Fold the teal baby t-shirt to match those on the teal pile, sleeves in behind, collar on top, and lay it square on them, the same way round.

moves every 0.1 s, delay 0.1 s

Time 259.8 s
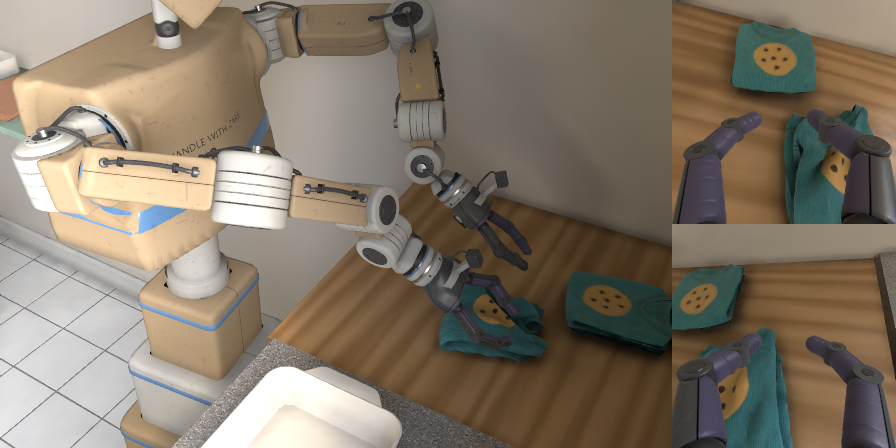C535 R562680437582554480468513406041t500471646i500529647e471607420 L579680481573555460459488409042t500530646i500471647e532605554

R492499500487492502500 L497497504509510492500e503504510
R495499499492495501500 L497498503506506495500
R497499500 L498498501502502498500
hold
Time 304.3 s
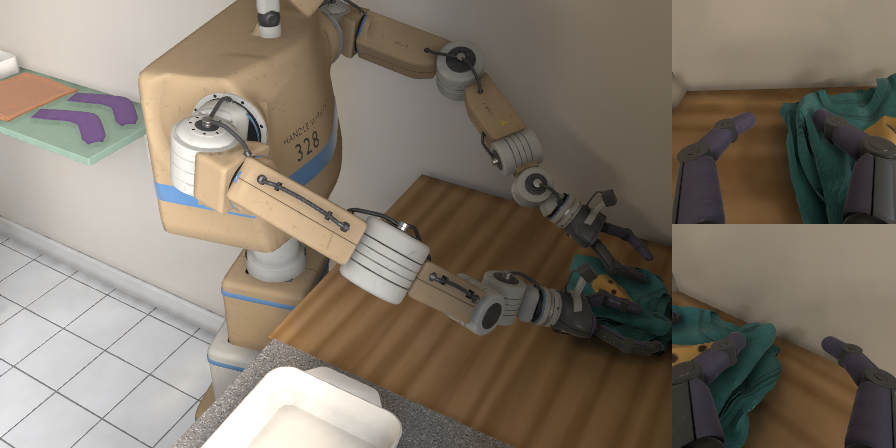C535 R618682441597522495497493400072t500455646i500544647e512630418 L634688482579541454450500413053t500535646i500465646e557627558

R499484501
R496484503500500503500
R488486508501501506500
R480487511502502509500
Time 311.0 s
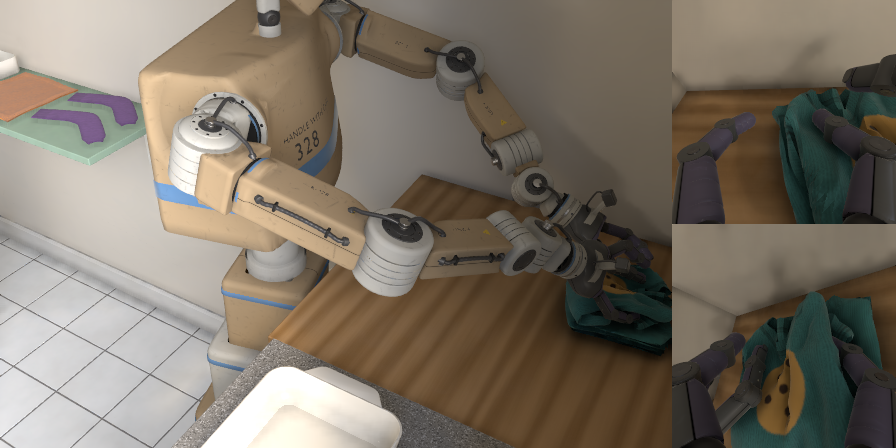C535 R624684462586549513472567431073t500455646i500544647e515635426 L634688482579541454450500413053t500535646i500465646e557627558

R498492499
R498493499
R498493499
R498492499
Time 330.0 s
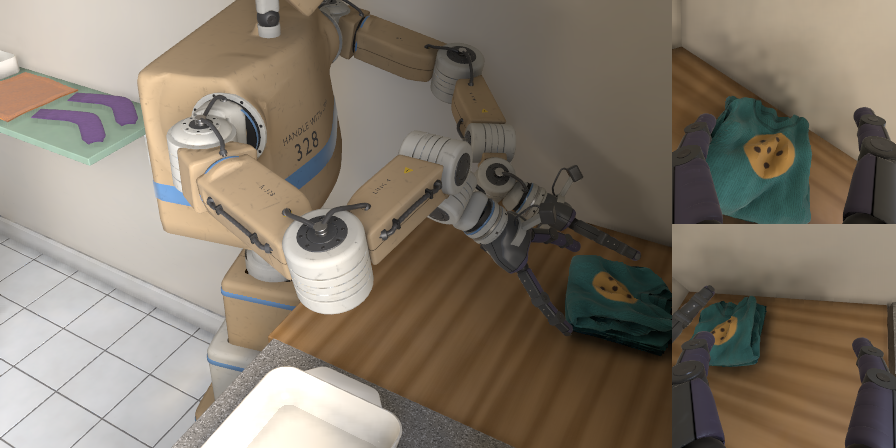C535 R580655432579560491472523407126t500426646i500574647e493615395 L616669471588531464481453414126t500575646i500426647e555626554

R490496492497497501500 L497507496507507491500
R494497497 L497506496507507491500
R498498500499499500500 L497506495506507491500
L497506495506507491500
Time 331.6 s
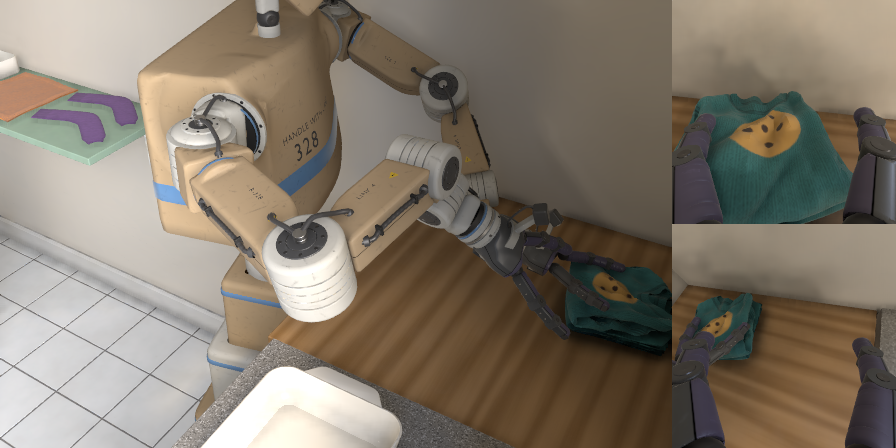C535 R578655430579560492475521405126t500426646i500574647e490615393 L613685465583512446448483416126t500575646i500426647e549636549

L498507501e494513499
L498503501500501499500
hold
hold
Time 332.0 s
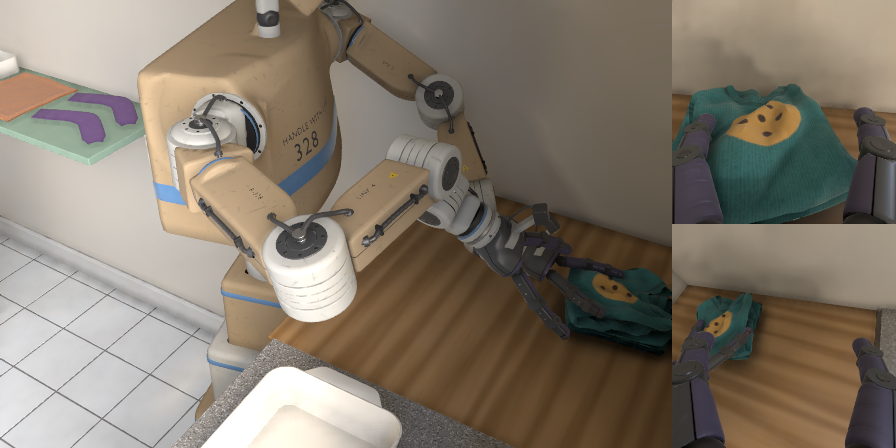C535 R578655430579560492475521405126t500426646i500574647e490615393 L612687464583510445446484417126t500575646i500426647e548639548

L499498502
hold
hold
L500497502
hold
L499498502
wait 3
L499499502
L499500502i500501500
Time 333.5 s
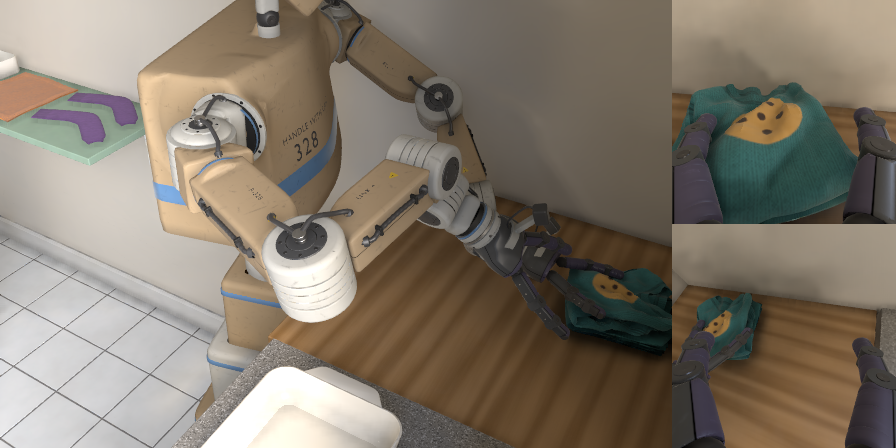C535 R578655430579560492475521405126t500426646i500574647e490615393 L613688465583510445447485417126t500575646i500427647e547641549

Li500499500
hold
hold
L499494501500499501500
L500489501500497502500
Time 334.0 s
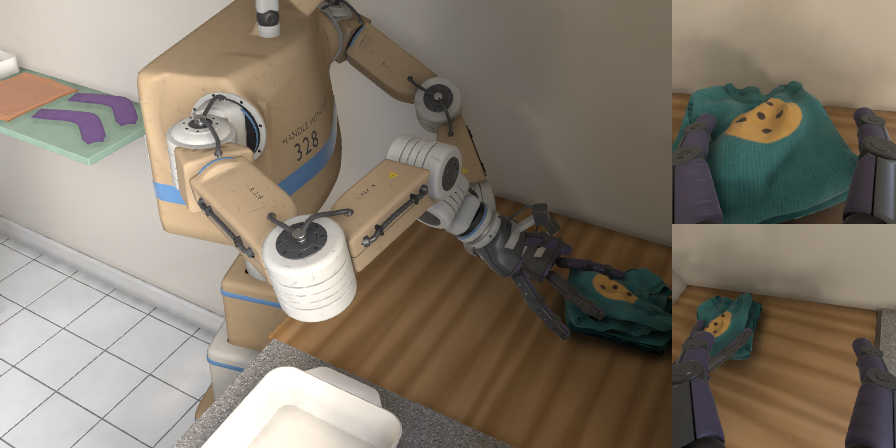C535 R578655430579560492475521405126t500426646i500574647e490615393 L613688465583511445447484417126t500575646i500426646e547641549

L501487501500497502500
L501487501500497501500
L501486501499497501500
L501486501499497502500
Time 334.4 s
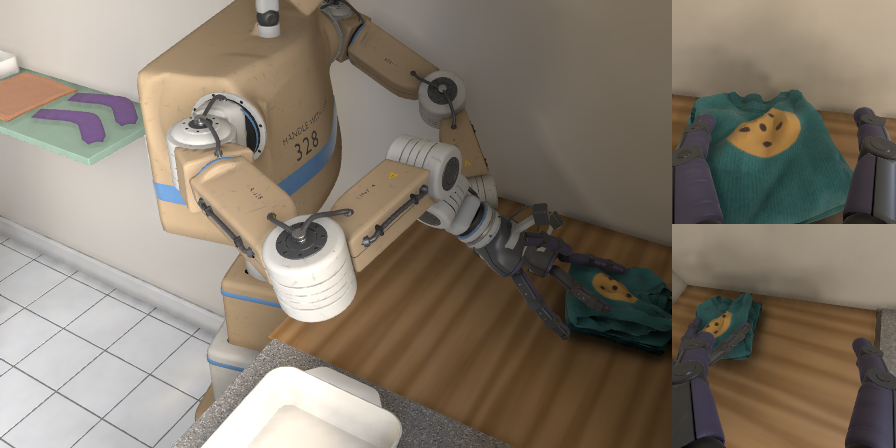C535 R578655430579560492475521405126t500426646i500574647e490615393 L614682464585513449451483414126t500575646i500426646e549637549

L501486501500497502500
L501486501500497501500
L500486501500497501500
L500487501500497502500
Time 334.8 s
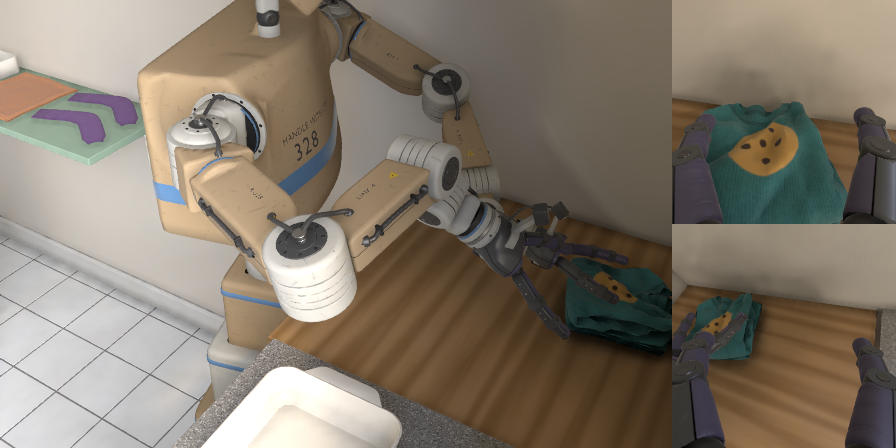C535 R578655430579560492475521405126t500426646i500574647e490615393 L614678464587514452455482413126t500575646i500426646e550634550

L498486503499496504500
L496484506497495506500
L494483507497495507500
L494484506497495507500
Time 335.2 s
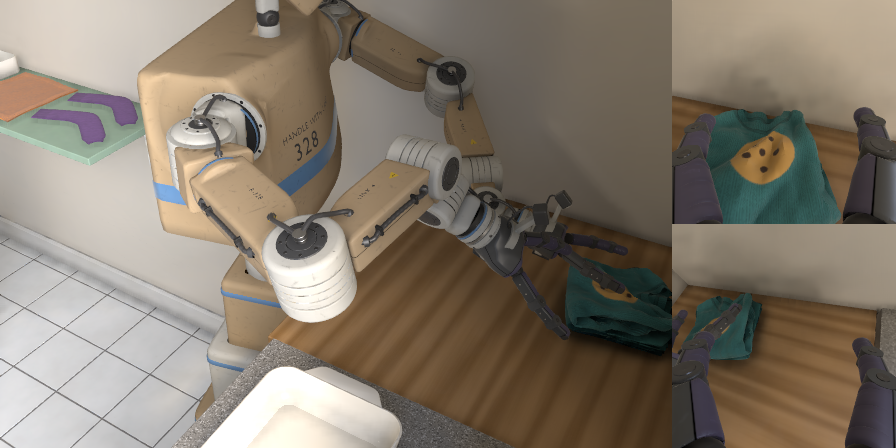C535 R578655430579560492475521405126t500426646i500574647e490615393 L614673465588520457462477410126t500575646i500426646e553631552

L494484506497495506500
L494485506497495506500
L495485506497495506500
L495484506497495507500
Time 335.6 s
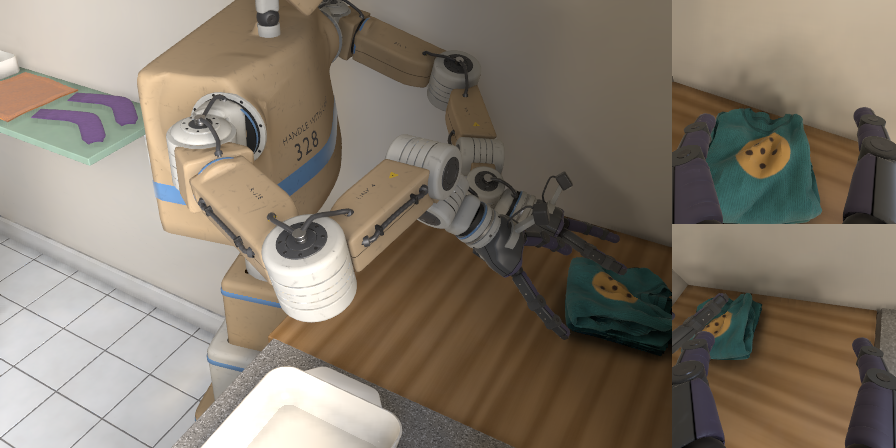C535 R578655430579560492475521405126t500426646i500574647e490615393 L611666468589527464472469409126t500575646i500426646e554631554

L495484507497495507500
L495484507497495506500
L494485506496495506500
L494484506496495506500
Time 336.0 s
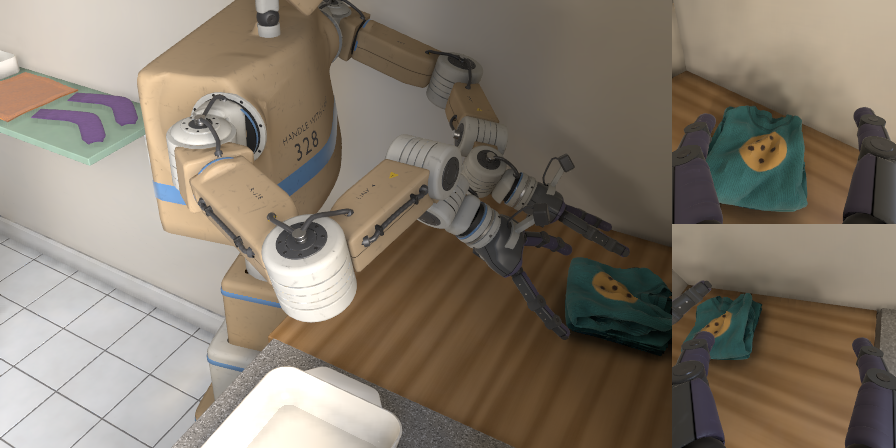C535 R578655430579560492475521405126t500426646i500574647e490615393 L610661470588534468481463409126t500575646i500426646e555632556

L494484506497495506500
L494484506497495507500
L495484506497495507500
L495485506497495506500
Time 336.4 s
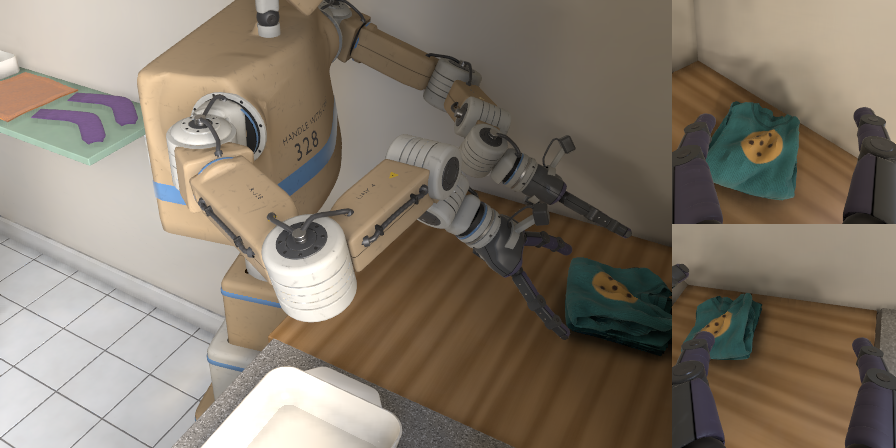C535 R578655430579560492475521405126t500426646i500574647e490615393 L608655472587542472492458410126t500575646i500426646e553635555

L494484506497495506500
L495485506497495506500
L497490505498496504500
L498496503
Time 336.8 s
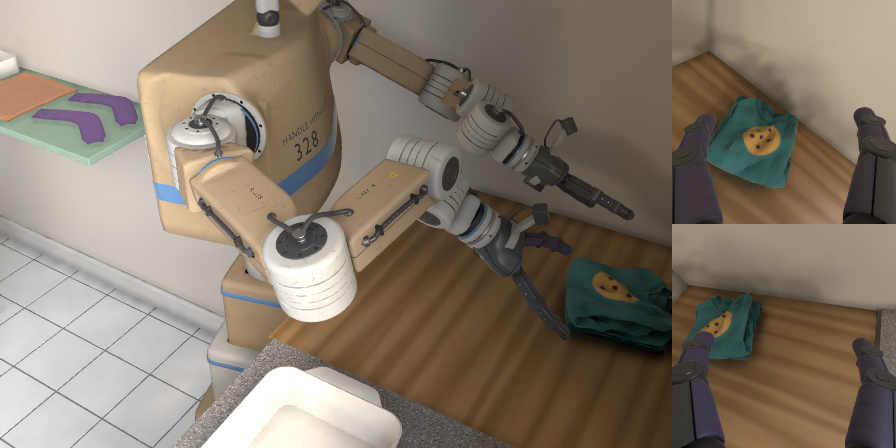C535 R578655430579560492475521405126t500426646i500574647e490615393 L606649474584549477502453412126t500575646i500426646e551636552

hold
hold
hold
hold
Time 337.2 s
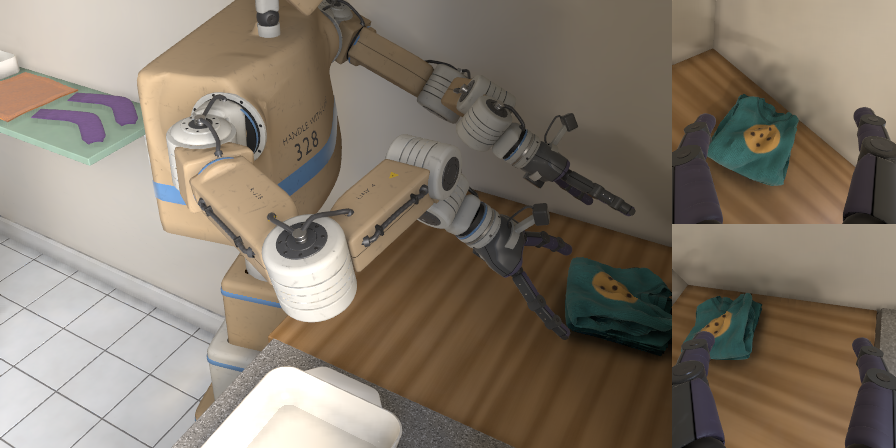C535 R578655430579560492475521405126t500426646i500574647e490615393 L606649474584549477503453412126t500575646i500426646e551636552

hold
hold
hold
hold
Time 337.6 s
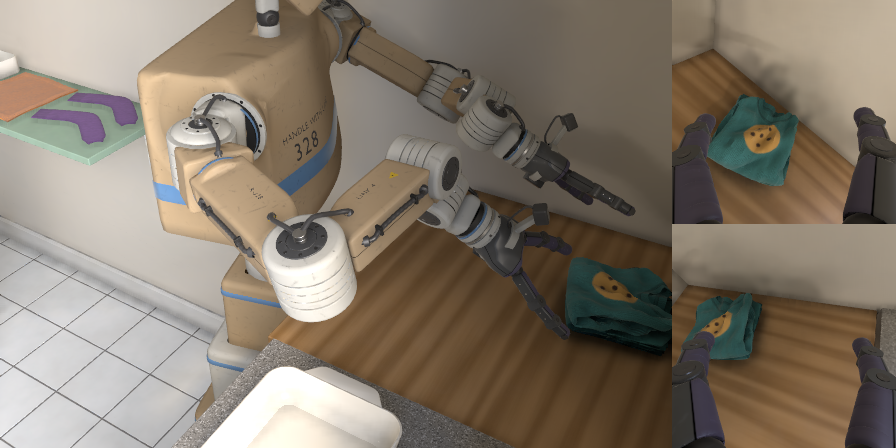C535 R578655430579560492475521405126t500426646i500574647e490615393 L606649474584549477503453412126t500575646i500426646e551636552

done
